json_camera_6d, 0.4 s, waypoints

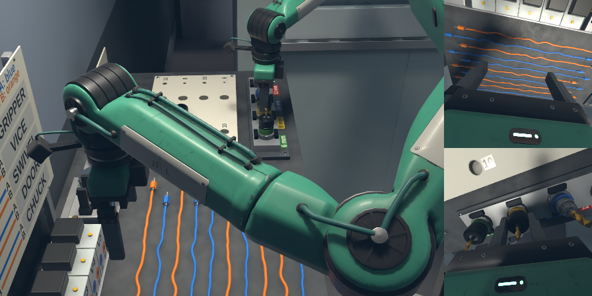R 108 -117 1421, 2 80 59, 14 -59 80, 37. L -144 107 812, 3 81 59, 1 -59 81, 110. Base. Camera 1676, -2 -81 -59
{"right": {"position": [0.108, -0.117, 1.421], "rotation": [-0.990, -0.067, 0.120, 0.137, -0.591, 0.795], "gripper": 0.037}, "left": {"position": [-0.144, 0.107, 0.812], "rotation": [-1.000, 0.015, 0.024, 0.010, -0.586, 0.810], "gripper": 0.110}, "base": [0.000, 0.000, 0.000]}

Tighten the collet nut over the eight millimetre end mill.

{"right": {"position": [0.108, -0.117, 1.421], "rotation": [-0.497, -0.504, 0.707, 0.868, -0.308, 0.391], "gripper": 0.025}, "left": {"position": [-0.144, 0.107, 0.812], "rotation": [-1.000, 0.015, 0.024, 0.010, -0.586, 0.810], "gripper": 0.110}, "base": [0.000, 0.000, 0.000]}
